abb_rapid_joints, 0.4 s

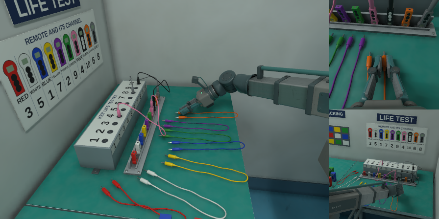R joints -48 79 80 80 54 -52 104, 429 636 19, -13 81 -58, 99 16 0, 10. Torso joints 579. Base. Camera -385 571 538, 83 15 -53, 16 -99 -4
MoveAbsJ [-48.0,79.0,80.2,80.2,53.7,-51.9,104.4], vmax, fine, tool0;
g_MoveTo 10.3;
Set_torso [578.9];
Set_base [0.0,0.0,0.0];

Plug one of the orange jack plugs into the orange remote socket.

MoveAbsJ [-49.3,84.7,82.5,82.5,42.2,-57.3,115.6], vmax, fine, tool0;
g_MoveTo 0.0;
Set_base [-0.2,0.0,0.0];
